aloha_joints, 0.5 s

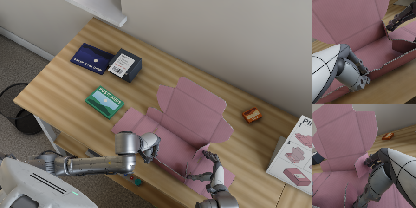R joints 1 38 -27 114 43 -31 58, 548 -177 53, 9 82 -57, 99 -12 -1, 104, tips 9 -10 133, 24 110 135, 6 113 135, -11 114 131. L joints 17 14 -50 117 4 -88 59, 488 -6 52, -12 -20 -97, -99 10 10, 0, tips 16 -35 133, 23 -47 133, 6 -48 131, -12 -48 130. Torso joints 754. Base. Camera 57 -236 1323, 44 24 -87, 52 -86 3
[0.298, 0.248, -0.878, 2.041, 0.063, -1.534, 1.031, 0.00, 0.016, -0.035, 0.133, 0.023, -0.047, 0.133, 0.006, -0.048, 0.131, -0.012, -0.048, 0.130, 0.011, 0.665, -0.475, 1.981, 0.744, -0.550, 1.008, 1.00, 0.009, -0.010, 0.133, 0.024, 0.110, 0.135, 0.006, 0.113, 0.135, -0.011, 0.114, 0.131, 0.754, 0.000, 0.000, 0.000]

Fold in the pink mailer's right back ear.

[0.287, 0.250, -0.887, 2.017, 0.053, -1.508, 1.033, 0.00, 0.021, -0.075, 0.114, 0.018, -0.028, 0.122, 0.005, -0.043, 0.129, -0.011, -0.046, 0.129, 0.021, 0.521, -0.496, 1.985, 0.589, -0.629, 1.052, 1.00, 0.009, -0.010, 0.133, 0.025, 0.109, 0.136, 0.007, 0.113, 0.135, -0.011, 0.114, 0.131, 0.753, 0.000, 0.000, 0.000]
